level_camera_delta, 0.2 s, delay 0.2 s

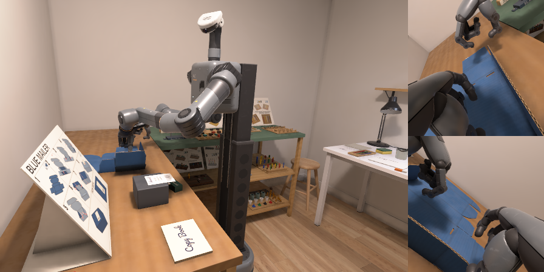R -370 365 1294, -24 97 -9, -90 -26 -36, 28, tips 17 16 108, 27 77 109, 6 44 75, -13 40 66. L -371 383 1105, 1 100 0, 50 -1 -87, 28, tips 17 -16 108, 27 -77 109, 6 -44 75, -13 -40 66. Base. Camera 452, 1 25 97, 100 -4 0

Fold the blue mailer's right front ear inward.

R500500500500500500501t500500500i500500500m500500500r500500500 L503540501500501500501t500500500i500500500m500500500r500500499 B500500500
